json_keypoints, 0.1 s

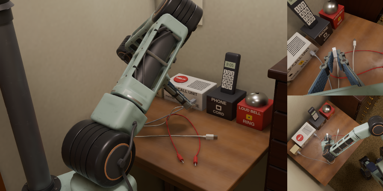R 473 390 102, 59 -22 -78, -34 -94 1, 14. Camera -122 -553 707, 37 81 -46, 89 -45 -7
{"arm": {"points": [401.9, 416.2, 194.9, 478.4, 405.8, 101.5, 466.9, 374.0, 101.8]}}

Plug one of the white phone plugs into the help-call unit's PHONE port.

{"arm": {"points": [387.1, 442.5, 199.9, 463.7, 440.7, 106.5, 458.2, 413.3, 106.8]}}
